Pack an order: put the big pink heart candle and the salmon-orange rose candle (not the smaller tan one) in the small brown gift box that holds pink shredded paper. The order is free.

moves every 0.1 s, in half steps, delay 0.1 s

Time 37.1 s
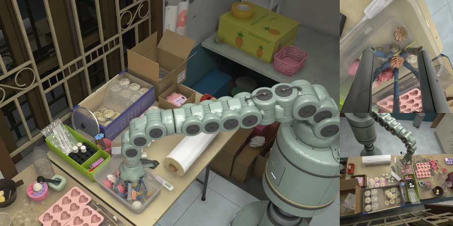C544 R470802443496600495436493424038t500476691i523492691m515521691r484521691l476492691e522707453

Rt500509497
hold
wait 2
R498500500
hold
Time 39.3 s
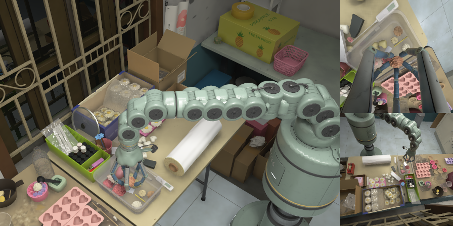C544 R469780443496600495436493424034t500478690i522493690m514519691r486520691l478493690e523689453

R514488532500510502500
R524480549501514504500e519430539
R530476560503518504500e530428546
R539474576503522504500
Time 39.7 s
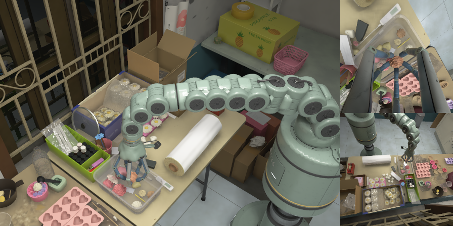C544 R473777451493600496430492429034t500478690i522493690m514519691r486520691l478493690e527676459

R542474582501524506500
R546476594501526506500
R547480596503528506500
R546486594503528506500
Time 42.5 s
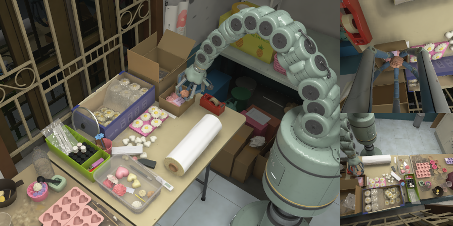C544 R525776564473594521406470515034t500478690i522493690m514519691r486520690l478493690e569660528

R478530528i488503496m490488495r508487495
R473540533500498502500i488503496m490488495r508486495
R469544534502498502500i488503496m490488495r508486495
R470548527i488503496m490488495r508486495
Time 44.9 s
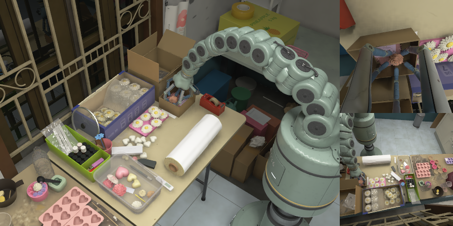C544 R512794576473594521406470513048t500469691i529491691m518524691r483524691l472491691e559682533

Rt500496501
Rt500502500i494502499m497495499r504494499l506502499
R502498500t500500501i501500501m501501501r500500501l499500501
R506488497t500502500i496501499m498497499r502497499l503501499
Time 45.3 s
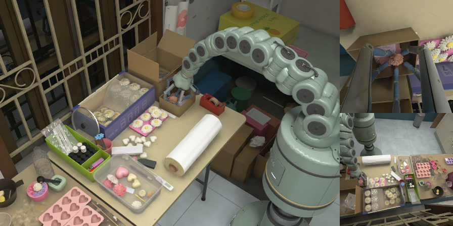C544 R512794575473594521406470513044t500470691i527491691m516522690r484522691l474491691e559682534

R509478492t500498501i503499501m502503501r498503501l496499501
R514468489
R522458486l497499501
R531452479
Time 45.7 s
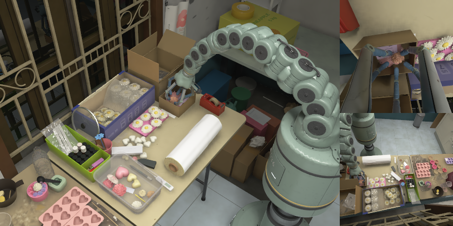C544 R515789574472594522406469513048t500469691i529491692m518524691r482524692l471491692e563675533

R531444468
R528442453
R516446438496502499500
R499460423494506499500
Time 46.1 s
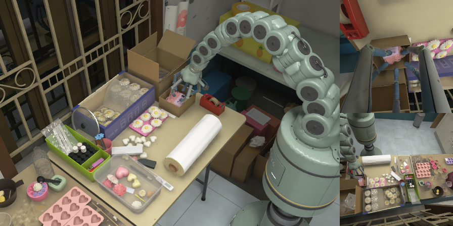C544 R521777565472594522406469513049t500469692i529491692m518525691r482524692l471490692e568660527

R481472414492512499500
R467480412489516498500
R462484417487516498500
R467490424489514498500
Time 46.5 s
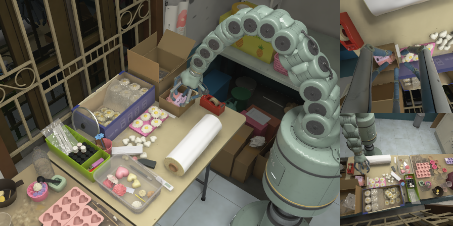C544 R517771547475595520408470524049t500469692i529491692m518525691r482524692l471490692e562654512

R475492437492512499500
R480494455494508501500
R487498474496504501500
R494500487
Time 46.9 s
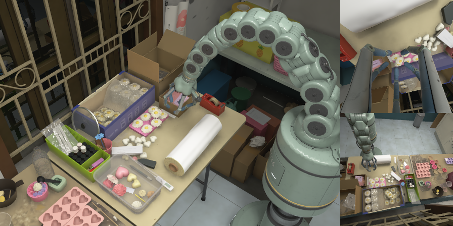C544 R513770535477596517410472533049t500469692i529491692m518525691r482524692l471490692e558652504

R497500496498500500500
hold
hold
Rt500497501i505498501m502503501r498503501l495499501
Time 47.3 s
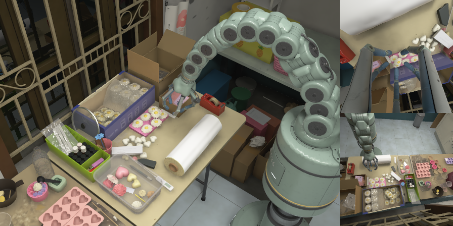C544 R512770534477596516410472533049t500469692i529491692m518525691r482524692l471490692e558652505

Rt500482504i528491505m511515504r489515504l472491505
Rt500458505i559481502m521529504r479529504l441481502
Rt500444501i588471482m531542502r470542502l412471482
Rt500453496i577475471m526535497r475535497l423475471
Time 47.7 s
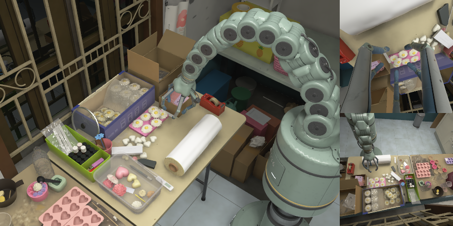C544 R512770534476596516410472533105t500438697i573476697m533546696r467546696l427476697e558652505

Rt500475496m516522496r483523496
Rt500489497i520493484m510514496r490514496l480494485
hold
Rt500496499l497499497
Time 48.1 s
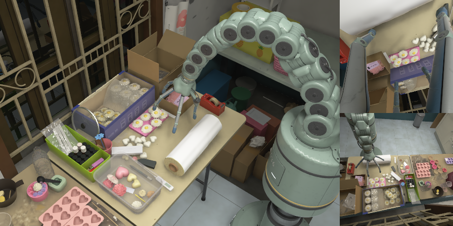C544 R512770534476596516410472533182t500401692i636456667m557578692r443578692l363455667e558652505

Rt500497499
Rt500504500m499499500
R490500490498504498500t500512500m496495500r504495500
R477500473496508499500t500513500m493491500r507491500
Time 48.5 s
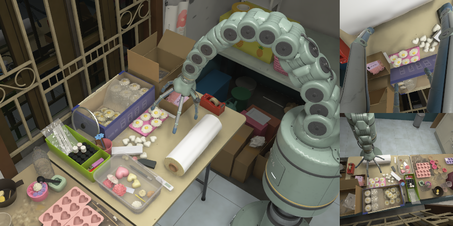C544 R512770534477596516410472533182t500401692i638455665m558580692r442580692l366456669e557653504

R462502456494510501500t500510500m494491500
R450502444492514501500t500507499m494491499r506492499
R443500439492516499500t500505500m494491500r506492500
R442500435492516499500t500505500m494491500r506491500
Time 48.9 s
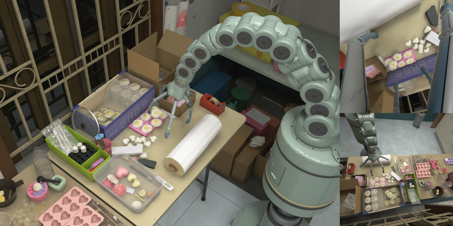C544 R503770523479597514413475543157t500415691i638455665m549568692r450569692l366456670e550655496

R442500435490516502500t500506500m493490500r507491500
R442504435490516502500t500507500m493491500r506491500
R441504437490516502500t500508500m493491500r506491500
R442502435490516502500t500508500m493490500r507491500
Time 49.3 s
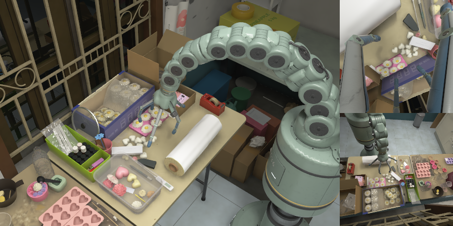C544 R491771509481598510419478555132t500423691i638455665m541556692r458557692l366456670e542659487

R442500435490516502500t500508500m493491500r507491500
R442502435490516502500t500508500m493491500r507491500
R440500435490516504500t500509500m493490500r507491500
R443500437490514504500t500509500m493490500r507491500
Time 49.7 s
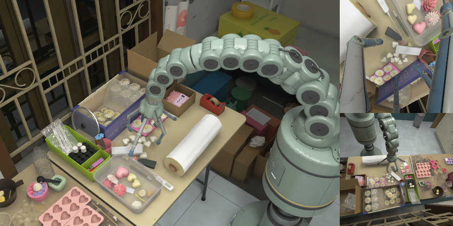C544 R478771494482598506427482566106t500434692i638455665m532545692r467546692l366456670e535665481

R442496435492510503500t500510500m493490500r507490500
R444492434494508501500t500509500m493490500r507490500e476544480
R445488436t500510500m493490500r507490500
R447484440496502503500t500512500m493490500r507490500
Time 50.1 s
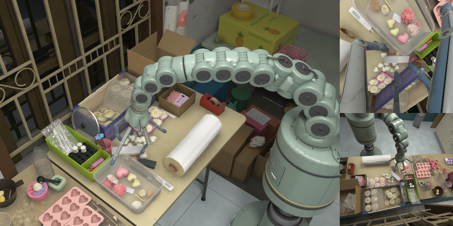C544 R466769480482598503433485573078t500446691i638455665m523532692r475534692l366456670e529675476

R457484452t500512500m497496500r503495500e473534470
R470490469t500512500m497496500r503495500e481526473
R483496481t500512500r502497500e487520484
Rt500503500e497508494
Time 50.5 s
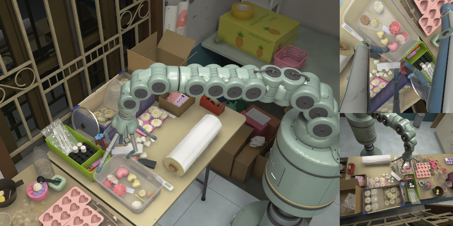C544 R459767470482598502434486573055t500462692i638455665m518525692r481526692l366456670e524683470

R498498500t500513496i497501503m492490496r508489496l498499498
Rt500503500i500500501m500500499r501499500l496499496
Rt500503501m501502501
R500506500t500498502r496505502l495498495e498506498
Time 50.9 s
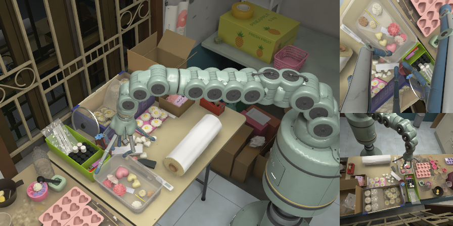C544 R458766470481598502433486573039t500471690i638455666m514520690r486520690l367457670e524683470

R500522500e498520498
R500538498t500501500e500538498
R500546502l495498495e498548498
R500550502e500550500
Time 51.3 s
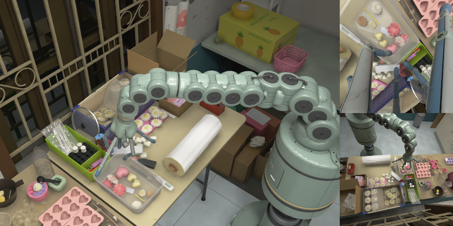C544 R458772470481598502433486573046t500471691i638455666m517523692r483523692l365456669e524690470

R500546500e500546500
R500534500e498536500
R500518500
hold
